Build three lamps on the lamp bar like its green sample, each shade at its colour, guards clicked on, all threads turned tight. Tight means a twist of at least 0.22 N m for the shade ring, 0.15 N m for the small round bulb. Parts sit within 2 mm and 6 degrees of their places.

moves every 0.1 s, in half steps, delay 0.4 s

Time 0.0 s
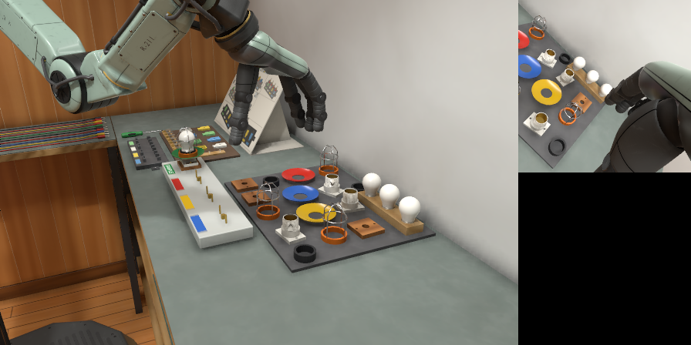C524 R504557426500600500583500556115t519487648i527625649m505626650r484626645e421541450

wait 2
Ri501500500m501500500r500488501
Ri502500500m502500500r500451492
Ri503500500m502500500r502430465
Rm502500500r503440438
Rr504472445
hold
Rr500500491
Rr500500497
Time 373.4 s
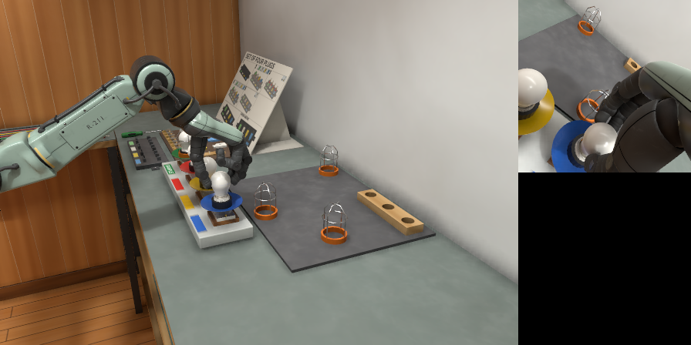C524 R477597467499600501594500534038t519528649i530585649m508585650r486550569e377572419

R500502502500570500500
R500502502500572502500t501505499i500498500m500496499
R500502502498574502500t500501500i500499500m500499500
R502502502498560502500t500499500i500501500m500501500
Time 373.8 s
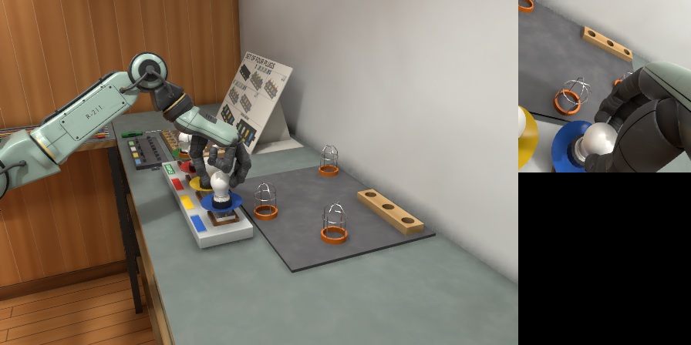C524 R477597467500600500599500487038t519528649i530585649m508585650r486552567e382572421

R500500502498526500500
R498500500500500500500t500499500i500501500m500501500
Rt500499500i500502500m500501500
Rt500497500i500504500m500503500
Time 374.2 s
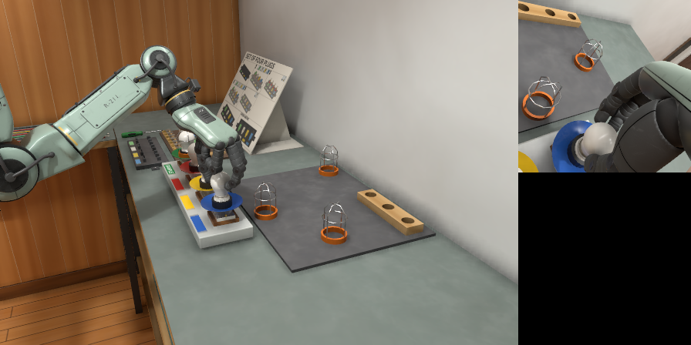C524 R477597467501600500579500438039t519527649i531585650m508586650r486552567e392571430

hold
Rt501497500i500502500r500499503
R500500500498484500500r500499506
R500498500500452500500i500499500r500499506
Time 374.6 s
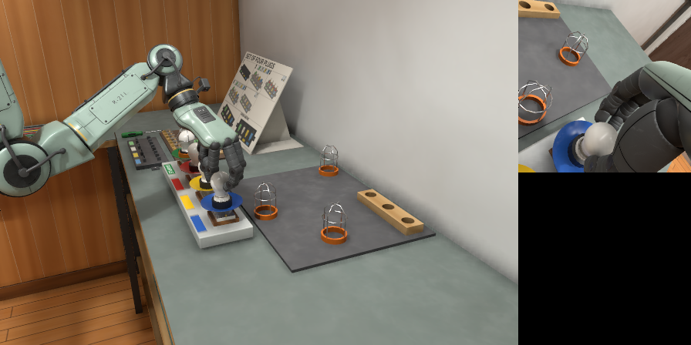C524 R477597467501600501576500435043t519525649i531588650m508588650r486552567e392571430

R498498498500428500500r500499507
R498496496500424500500r500499506
R500498498500430498500r500498505
R500500500502434498500
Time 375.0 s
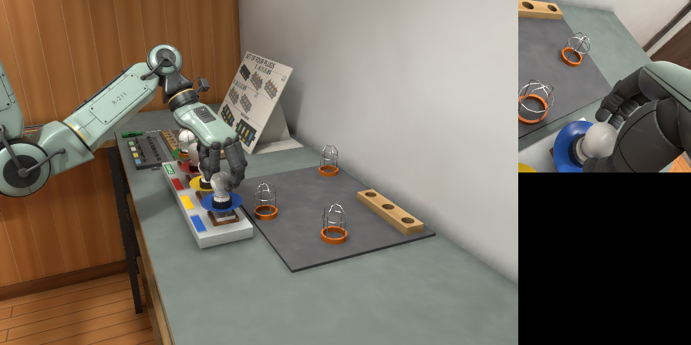C524 R477597468500600500586500449048t519523649i531590650m508590650r486551572e389572427

R500500500502436500500r500499502
R500498498502436498500
R500500498502438498500
R500500498500440500500
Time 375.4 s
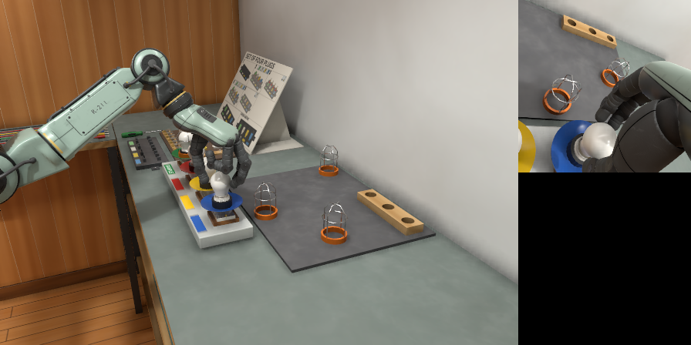C524 R477597467500600499600500494048t520523649i531589650m508590650r486549578e380572420

R500500500500438500500
R500500500502438500500
R502500498502438500500
R502498498500432500500
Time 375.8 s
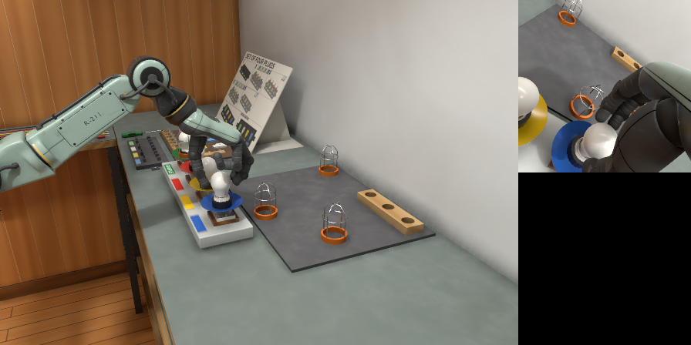C524 R477597467500600500589500546048t520523649i531589650m508590650r486548580e378572420

R500500498500426500500
R500500498500424502500t500502500i500498500m500497499
R502500498500426502500t500505500i500496500m500494499
R502500500500434502500
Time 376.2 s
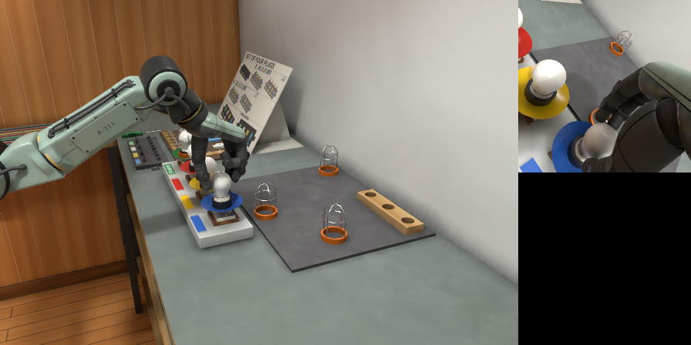C524 R477597467500600500562500579048t520523649i531589650m508590650r486548580e386572423

R500500500498452502500t500504500i500496500m500495500
R500500500498476502500t500501500i500501500m499500500
R500502500500502502500t500505499i500499500m500499500r500500498
R498502500500528502500t500510498i500497499m500497499r500500496
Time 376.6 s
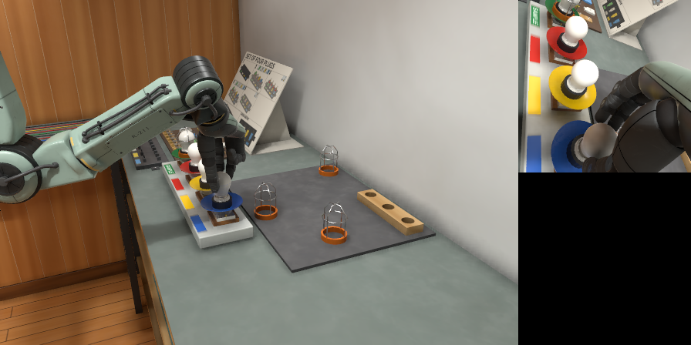C524 R477597467501600501510499599042t520526649i531586650m508586649r486548580e401570425

R498502500500558500500t500511498m500496499
R498502502500578500500t501511498i499495499m500494498r500500496
R498502502500582500500r500500497
R500502502500576498500r500500497
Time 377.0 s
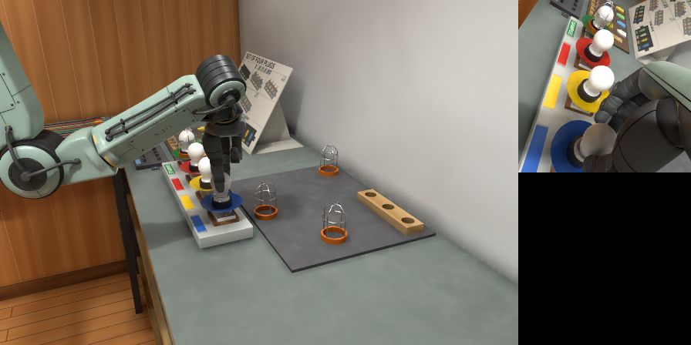C524 R477597467500600500503500600039t519527648i531585650m508585650r486548578e402570425

R500502502500572498500r500501497
R500500502500568498500r500501497
R500500502500564498500
R500502502500562498500t503510498r500501497
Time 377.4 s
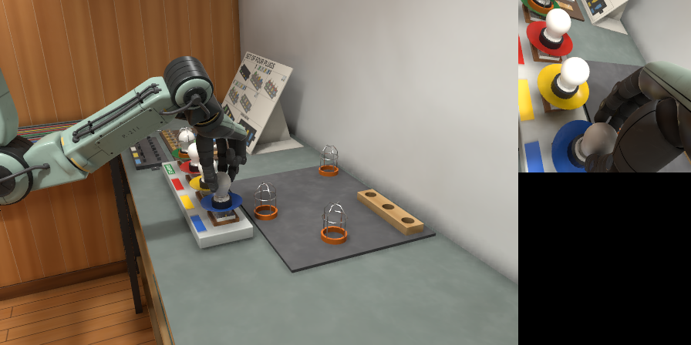C524 R477597467499600500552500585038t519528648i531585649m508585649r486548574e386572423

R500502502500560498500
R500500502500560500500
R500500502500560500500r500501498
R500502502500562500500
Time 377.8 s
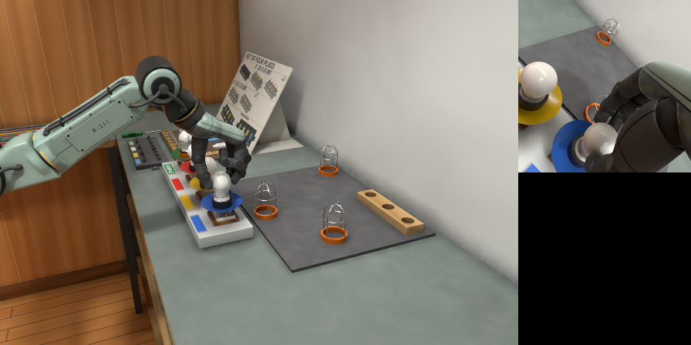C524 R477597467500600500587500550038t519528648i530585649m508585649r486550571e378572420

R500502502500564500500
R500502502498568500500
R502500502498572500500t501509499m500495499
R502502502500574502500t500504500i500498500m500498500
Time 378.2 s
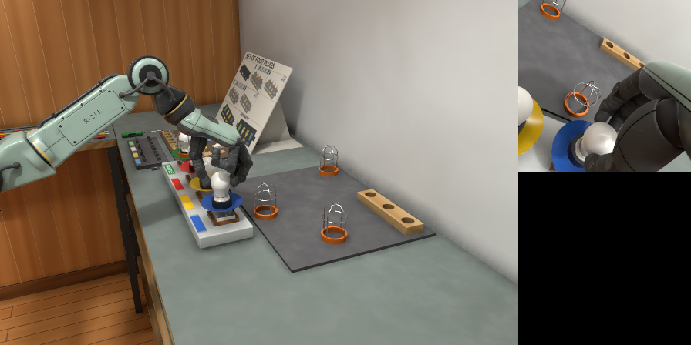C524 R477597467500600501600500507038t520528648i530585649m508585649r486551568e379572419

R502502502500570502500t500499500i500501500m500501500
R500500502498520502500
R500498502498456500500i500501500m500501500
R498498498500426500500t501499500i500501500m500501500
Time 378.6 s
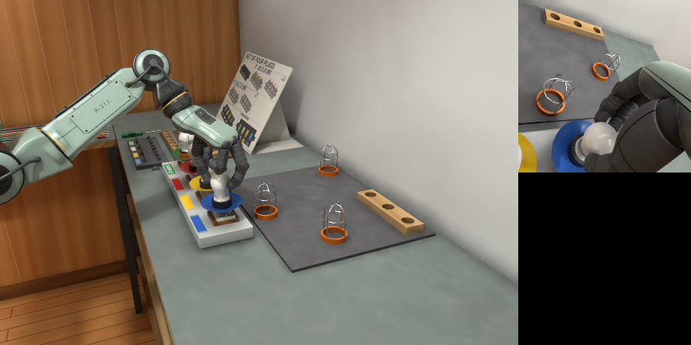C524 R477597467501600501590500456038t519528648i531585649m508585649r486551567e388572426

R496498496500424500500t500498500i500503500m500502500
R498498498500430498500t500497500
R500500502500434498500t500498500
R500500502500436498500r500499502
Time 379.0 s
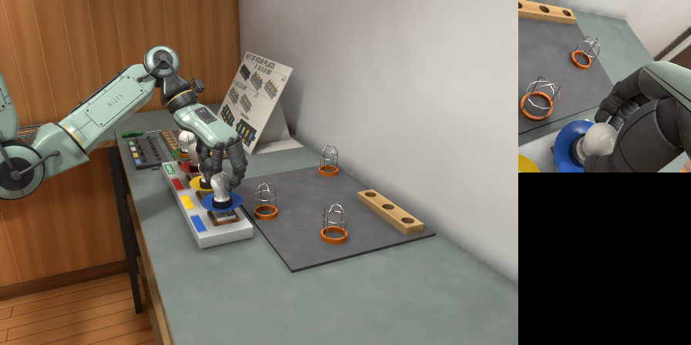C524 R477597467500600500591500457041t520526648i531586650m508587650r486551567e385572424

R500498498502438498500t500499500m500501500r500499506
R500500496502438500500r500499506
R502500498500438500500t500499500r500499507
R502498500500438500500i500501500r500499506
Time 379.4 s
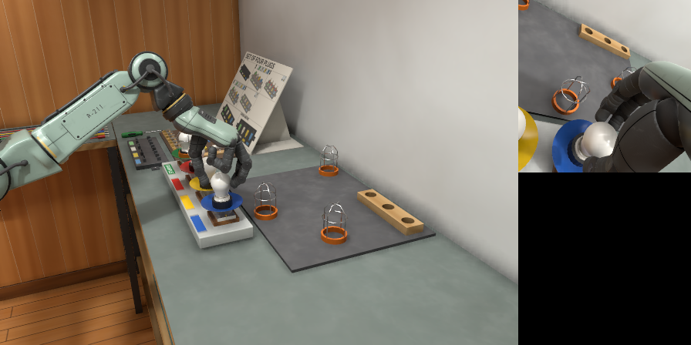C524 R477597467500600499599500515046t519524648i531589650m508589650r486551567e378572419

R500500500502438500500r500499506
R500500498502436500500
R500500498500430500500
R502500498500426500500
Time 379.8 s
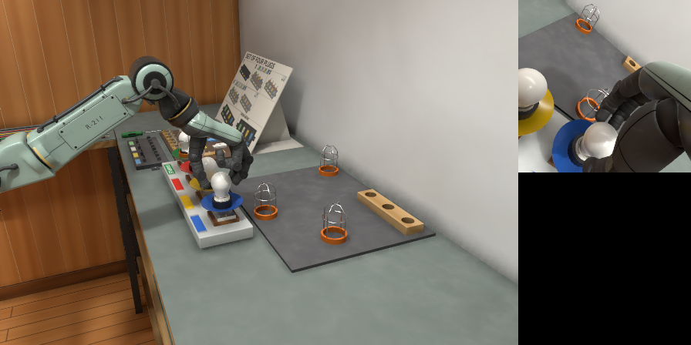C524 R477597467500600500584500554047t519523648i531589650m508590650r486549575e379572421

R502500498500426502500t500503500i500498500m500497500
R502500500498426502500t500504500i500496500m500495500
R502500500498436502500t500504500
R500500500500456502500t500504500i500496500m500496500
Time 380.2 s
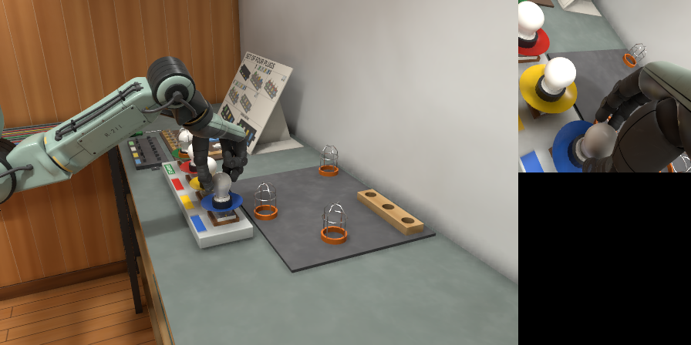C524 R476597467501600500547499588047t519523648i531590650m508590650r486549580e390572424

Rt500499500i500496500m500501500
R498502500500506502500t500503499i500499500m500498499
R500502500500534502500t500507499i500499500m500496499r500500497
R500502500500564502500t501511498i499498499m500494498
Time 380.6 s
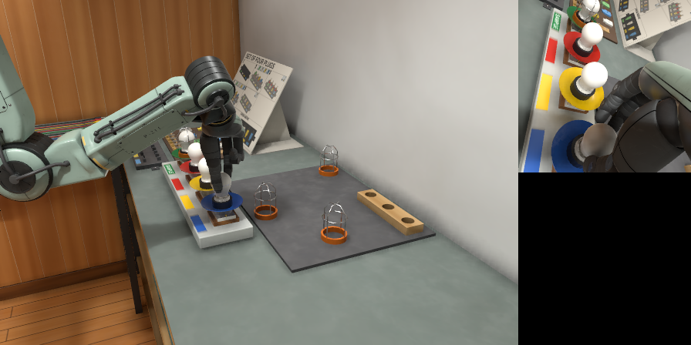C524 R477597467501600501495499600040t520526649i531586650m508585650r486549580e403570425

R498502500500582500500i499497499r500500496
R498502500500582498500t501511498i499495499m500494498r500500497
R498500502500574498500m500494499r500500497
R498500502500570500500r500500497
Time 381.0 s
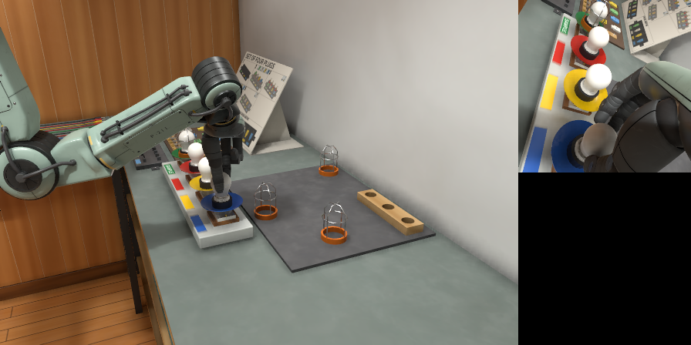C524 R477597467500600500512500599039t519527648i531585650m508585650r486549578e397571424

R500500502500568500500r500501497
R500500502500564498500
R498502502498560498500t502511498r500501497
R498502502498560500500
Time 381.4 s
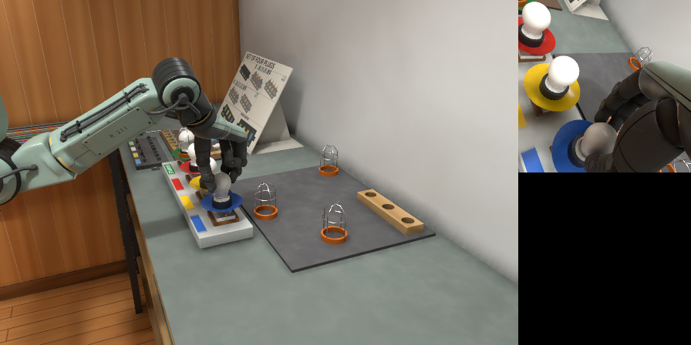C524 R477598467500600500565500576038t519528648i530585649m508585649r486549574e382572422

R500500502500560500500r500501497
R500500502500560500500
R500502502500562500500
R500502502500566500500r500501499
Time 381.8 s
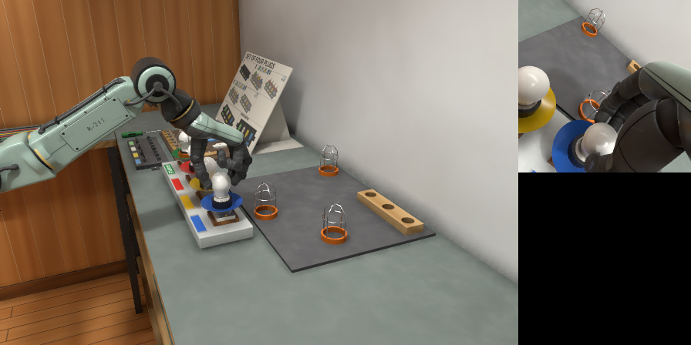C524 R477598467500600500593500538038t519528648i530584649m508585650r486550571e377572420

R500500502498570500500
R500502502498570500500t502508499i500497500m500495499
R500502502500572502500t501503500i500499500m500498500
R500500502500570502500t500499500i500501500m500501500r500499501
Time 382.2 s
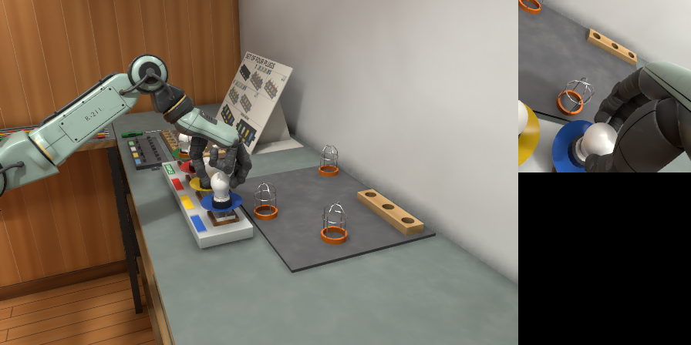C524 R477598467500600501600500492038t519528648i530584649m508585650r486551568e381572420

R502500502498540502500
R500502502498508502500t500499500i500501500m500501500
R500500500500496500500t500499500i500501500m500501500
Rt500497500i500503500m500503500
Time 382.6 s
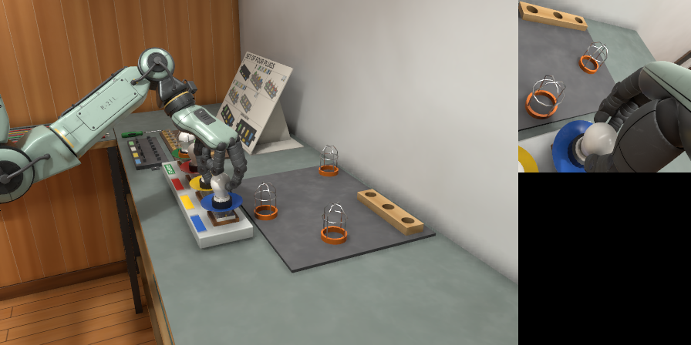C524 R477598467501600501581500442039t519527648i531585650m508585650r486552568e391572429

hold
R500500502r500499502
Rr500498506
Rr500499507
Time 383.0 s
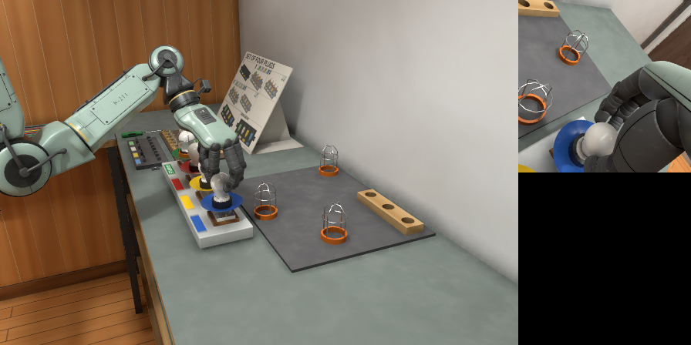C524 R477598467501600500576500435042t519526648i531586650m508587650r486551569e391571429

R498500498500482500500i500501500r500499507
R498498498500448502500t501499500r500500505
R498498498500426500500
R500498498500424498500r500500502
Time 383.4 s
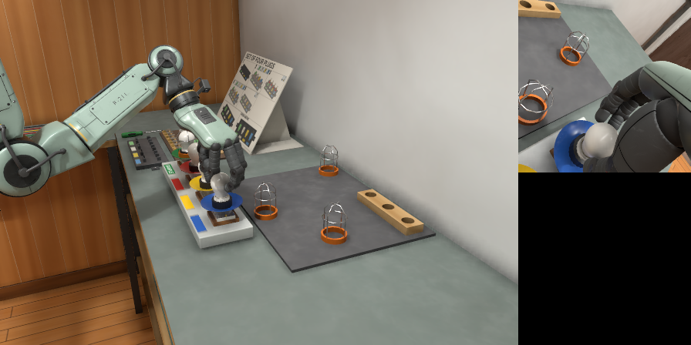C524 R477598467501600500576500435047t519523648i531589650m508589650r486549574e392571430

R500498498500430498500
R500500500502434498500
R500500500502436498500
R500498498500438498500
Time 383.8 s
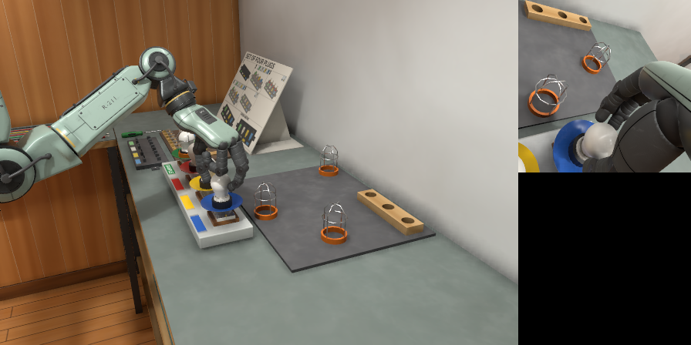C524 R477598467500600500597500477048t520523648i531590650m508589650r486549579e383572422

R498500498500438500500
R500500498502438500500
R502500500502438500500
R500500500500438500500
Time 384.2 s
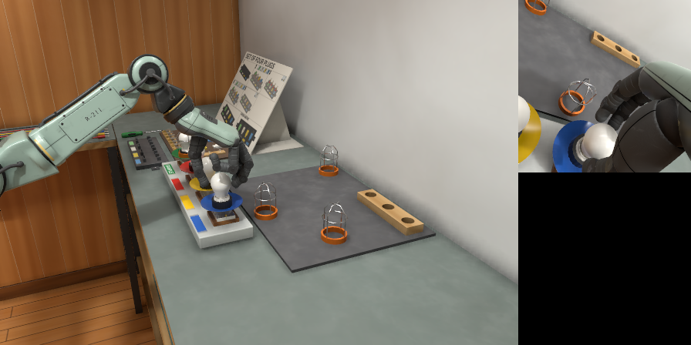C524 R477597467500600500597500525048t520523648i531590650m508589650r486549579e377572419

R500500498500438500500
R500500498500432500500
R502500498500426502500
R502500498500424502500t500502500i500498500m500497500
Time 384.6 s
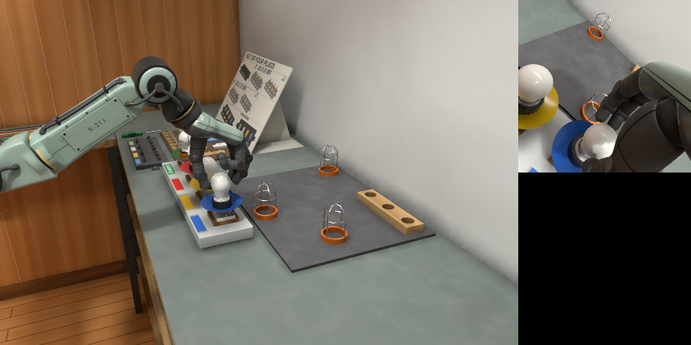C524 R477598467500600500578500563048t520523648i531590650m508589650r486549579e381572422

R502500498500426502500t500505500i500496500m500495500
R500500498500436502500i500496500m500495500
R500500500500454502500t500504500i500496500m500496500
R500500500498478502500t500499500i500499500m500499500
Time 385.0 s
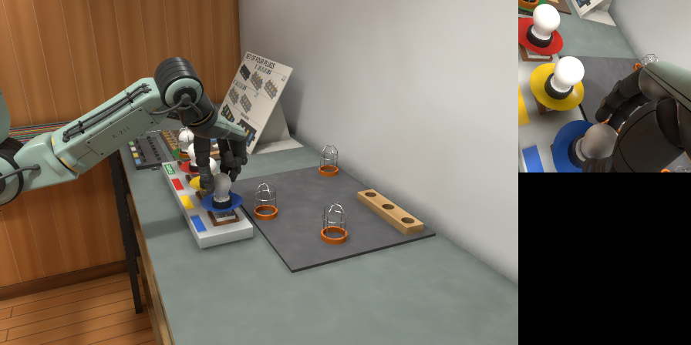C524 R477597467501600500535500594048t520523648i531590650m508589650r486549579e394571424

R498502500498504502500t500503500i500499500m500498499
R498502500500532502500t500508499i500497500m500496499r500500497
R498502500500562500500t501511498i499496499m500495498
R498502500500580500500r500500496
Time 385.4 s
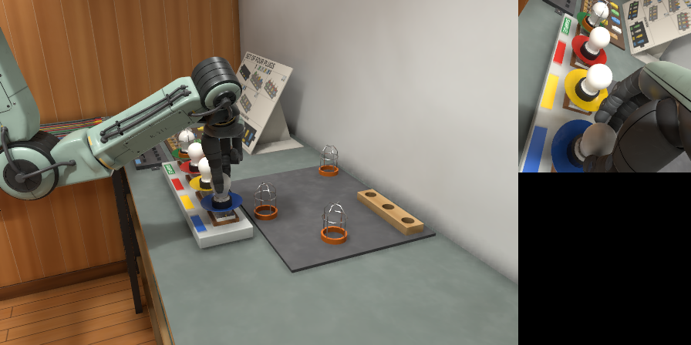C524 R477597467501600500494500600040t520526649i531586650m508585650r486549579e404570425

R498502502500580500500t501511498i499494499m499493498r500500497
R498502502500576498500r500500497
R498502502500572498500t502511498r500500497
R498500502500568498500i500495499r500501497
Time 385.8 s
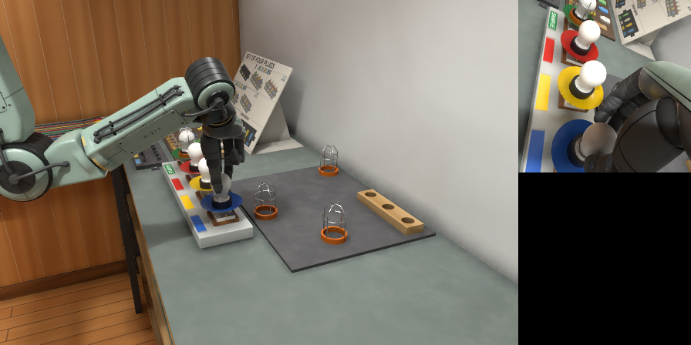C524 R477598467500600500526500597038t519528648i531585650m508585650r486549577e393572424

R500500502500564498500
R500502502500562500500r500501497
R500502502500560500500
R500502502500560498500r500501497
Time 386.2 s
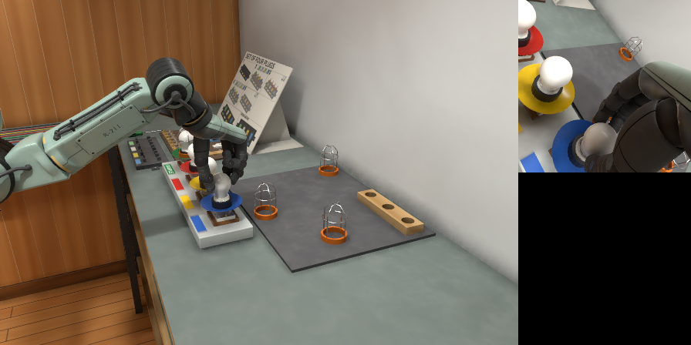C524 R477598467499600500573500568037t519528648i530584650m508584650r486549573e380572421

R500502502500562498500
R500502502500562500500
R500502502500564500500r500501499
R500502502498568500500
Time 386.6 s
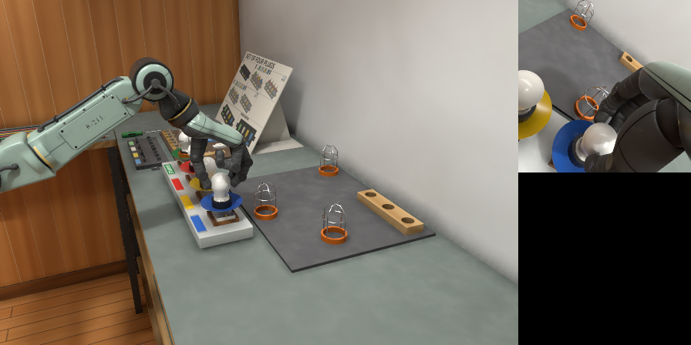C524 R477598467500600500596500528037t519528648i531584650m508584650r486550570e377572419

R500500502498572500500t502509498i499496499m500495499
R502500504500574502500t501503500i500499500m500498500
R502502504500568502500t500499500i500501500m500500499r500499501
R500500502498516500500m500501500
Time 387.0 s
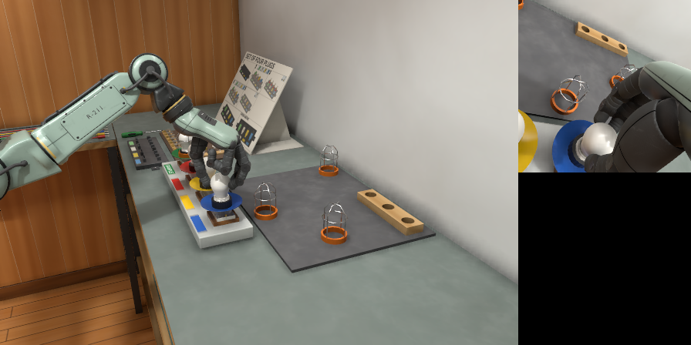C524 R477598467500600500597500474037t519528648i531584650m508584650r486551568e383572422

R500498502498454500500t500499500i500501500
R498498498500426500500i500501500m500501500
R498496496502428500500t500497500i500503500m500502500
R498498498502432500500t500497500i500503500m500503500
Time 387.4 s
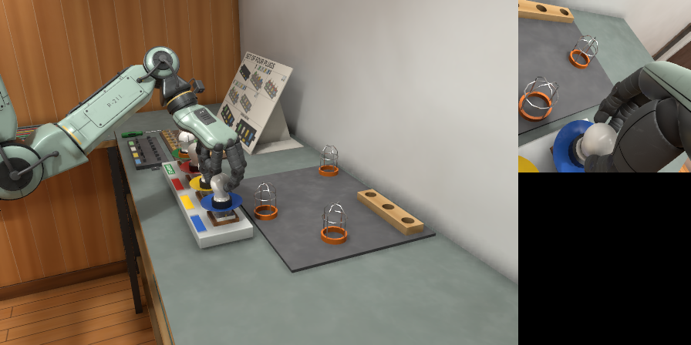C524 R477598467500600500580500440040t519526649i531585650m508585649r486551568e390572428

R500500500500432498500
R500500500500436498500r500500501
R500498500502438498500i500501500r500499505
R500500498502438500500r500499506
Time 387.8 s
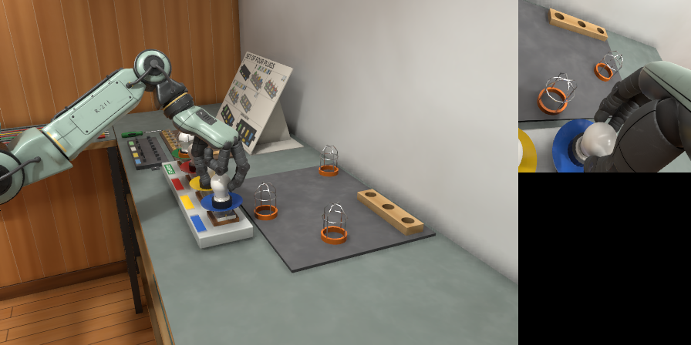C524 R477598467499600500600501490045t519524649i531588650m508588650r486551568e381572420

R500500498500440500500r500499507
R502500500500440498500t501500500r500499506
R500500500502438500500r500499505
R500500498500436502500
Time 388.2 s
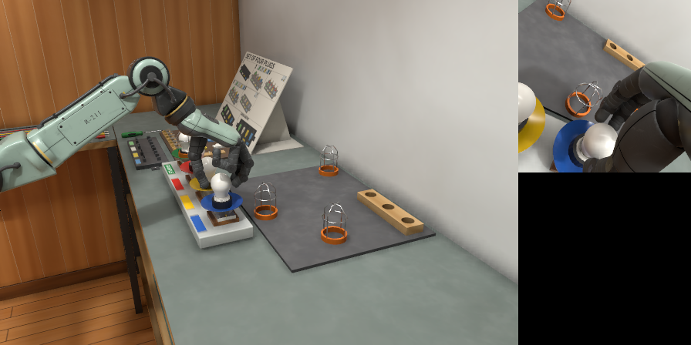C524 R476598467500600500592500538047t519523649i531589650m508589650r486550573e377572420

R502500496500430500500
R502500498500426500500m501501500
R502500500500424502500t500503500i500497500m501497500
R502500500500426502500t500505500i500495500m500495500
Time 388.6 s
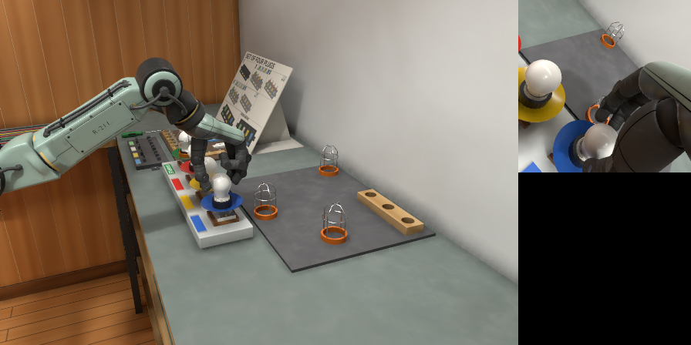C524 R476598467500600500565500576047t520523649i531590650m508589650r486548579e383572422

R500500498500436502500i500495500m500495500
R500500498498456502500t500504500i500496500m500496500
Rt500502500i500499500m500499500
R498502500500508502500t500506499i499497499m500497499r500500497
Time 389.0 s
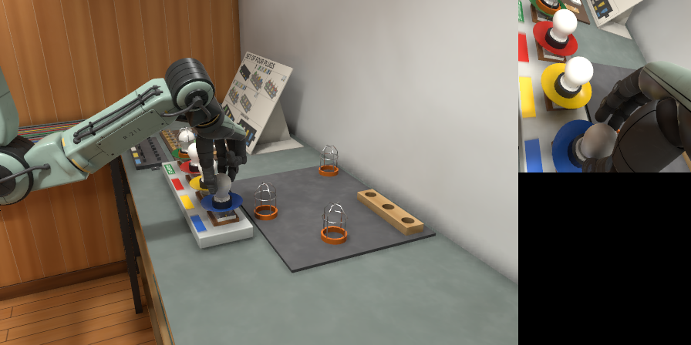C524 R477598467501600500520499598045t520524649i531588650m508588650r486548579e398571424

R498502500500534502500t500510498i499495499m500495498r500500496
R498502500500562502500
R498502502500580500500t502511498i499494499m500494498r500500497
R498502502500582498500r500500497
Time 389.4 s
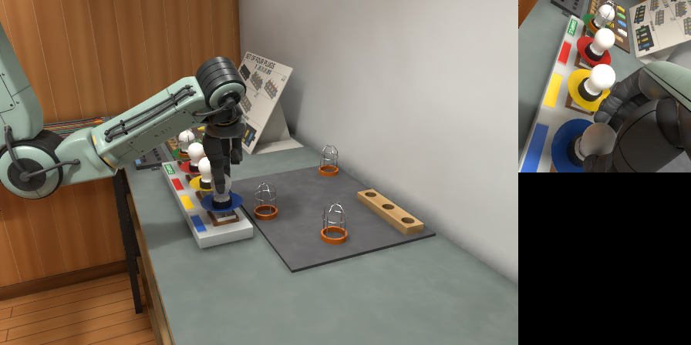C524 R477598467501600500495500600040t520526649i531585650m508585650r486548579e403570425

R498502502500576498500r500500497
R498502502500572500500r500501497
R498502502500566500500r500501497
R498502502500562498500
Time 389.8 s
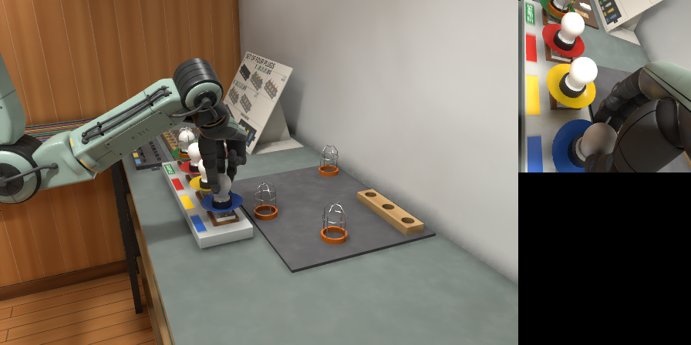C524 R477598467499600500542500591038t519528648i531584650m508584650r486548575e388572423

R498502502500562498500r500501497
R498502502500562500500
R500502502500560500500
R500502502498560500500r500502499
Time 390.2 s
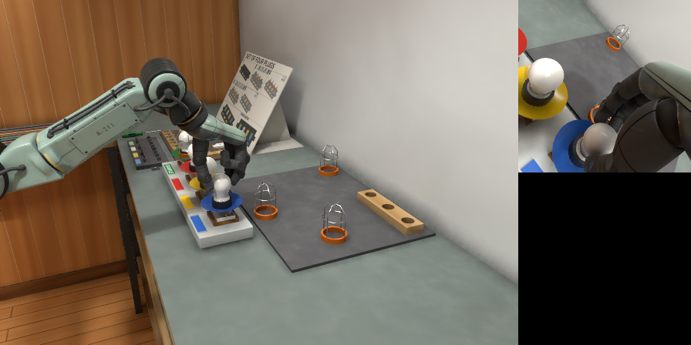C524 R477598467500600500585500553037t519528648i530584650m508584649r486549571e378572421

R500502502498562500500
R500502502500566500500
R500502502500568500500
R500502502498572500500t502508498i500496499m500496499
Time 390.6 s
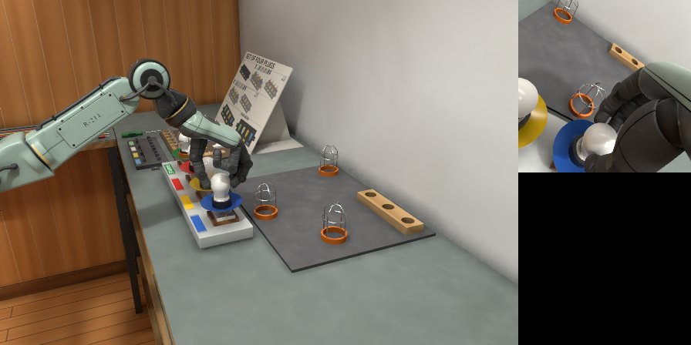C524 R477598467500600501599500516037t519528648i530584650m508584649r486550568e378572419

R500502502498574502500t501503500i500499500m500498500
R500502502500568502500t500499500i500501500m500501500
R500500502500540502500
R500500502498508502500t500499500i500501500m500501500
